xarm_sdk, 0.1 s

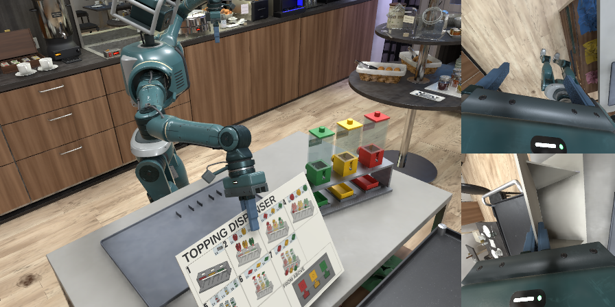R 330 -850 249, 11 -54 -84, -55 67 -50, 3. L 301 291 430, 0 0 -100, 0 -100 0, 110. Base. Camera 268 -1509 831, 3 86 -50, 100 -7 -6
right.set_servo_cartesian([330.2, -850.2, 249.0, -149.0, -12.8, -148.2])
right.set_gripper_position(21)
left.set_servo_cartesian([301.1, 290.9, 429.7, -180.0, 0.0, 0.1])
left.set_gripper_position(850)
base.move(0.0, 0.0, 0.0)

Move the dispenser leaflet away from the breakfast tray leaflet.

right.set_servo_cartesian([319.5, -836.4, 264.9, -148.2, -12.8, -138.3])
right.set_gripper_position(0)
left.set_servo_cartesian([300.4, 291.3, 430.1, -180.0, 0.0, 0.1])
base.move(0.2, 0.2, 0.0)
